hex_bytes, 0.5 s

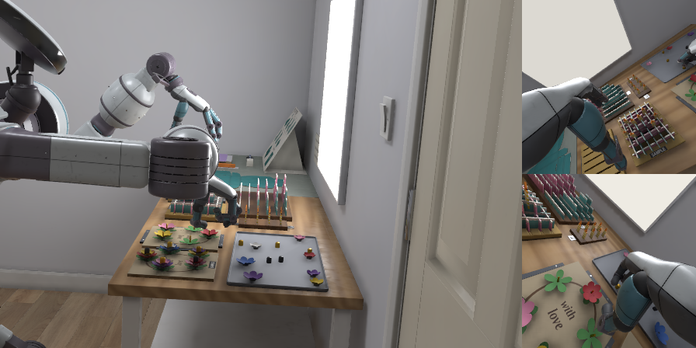R -92 491 1793, 0 100 0, 89 0 46, 29, tips 24 24 134, 24 92 135, 9 54 92. L -199 297 2176, 0 100 0, -100 0 2, 119, tips 21 14 152, 30 -130 154, 6 -130 154. Camera 538, 1 18 98, 100 -7 0

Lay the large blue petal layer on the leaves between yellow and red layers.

2498027F580A816965C16800800800800800800800800800801800800800800800000800800800800800800800800800
